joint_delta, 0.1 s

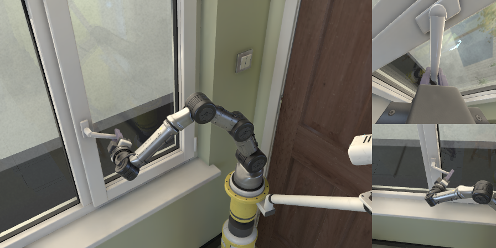R joints -5 23 19 85 -78 88 71, 458 -197 1108, -2 -98 -18, -54 -14 83, 17. Camera 561 825 1908, -28 -75 -60, -94 35 0

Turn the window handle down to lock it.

R501513511478510451596483
